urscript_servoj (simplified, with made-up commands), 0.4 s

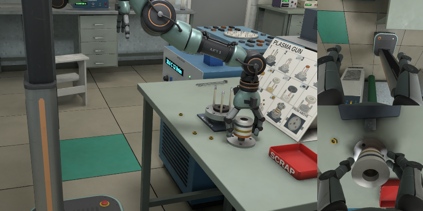R joints 26 22 44 21 -73 -18, 509 -454 38, 0 0 -100, 100 2 0, 76, tips 0 -47 145, 12 47 147, -12 46 147. L joints -23 31 139 30 -109 114, 276 290 224, 0 0 -100, 0 -100 0, 126, tips 0 75 145, 12 -74 147, -12 -74 147. Torso joints 945. Base. Camera -104 -1403 554, 30 88 -37, 95 -30 4
right: servoj([0.4615, 0.3904, 0.7624, 0.3677, -1.2748, -0.3114])
right: rq_move(101)
right: set_thumb([0.000, -0.047, 0.145])
right: set_index([0.012, 0.047, 0.147])
right: set_middle([-0.012, 0.046, 0.147])
left: servoj([-0.4065, 0.5358, 2.4191, 0.5224, -1.9102, 1.9880])
left: rq_move(0)
left: set_thumb([0.000, 0.075, 0.145])
left: set_index([0.012, -0.074, 0.147])
left: set_middle([-0.012, -0.074, 0.147])
set_torso([0.945])
set_base([0.000, 0.000, 0.0000])

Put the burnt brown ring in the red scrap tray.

right: servoj([0.4277, 0.4071, 0.8658, 0.3825, -1.3424, -0.2862])
right: rq_move(99)
right: set_thumb([0.000, -0.048, 0.145])
right: set_index([0.012, 0.048, 0.147])
right: set_middle([-0.012, 0.047, 0.147])
left: servoj([-0.4079, 0.5369, 2.4205, 0.5228, -1.9096, 1.9891])
